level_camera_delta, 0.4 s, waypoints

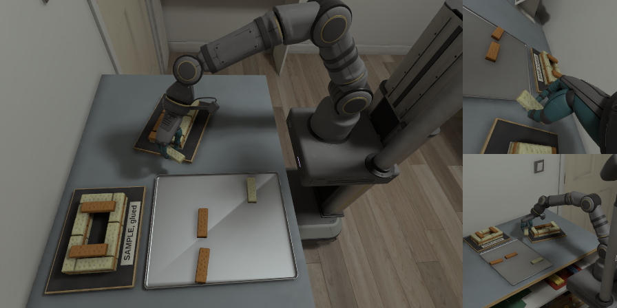R -123 552 364, -1 100 -2, -56 -2 -83, 10, tips 12 23 105, 12 55 106, 5 38 53. Base. Camera 631, 5 83 55, 100 -6 0

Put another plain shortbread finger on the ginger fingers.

R481484576501558500490t501510498i502489497m500500500
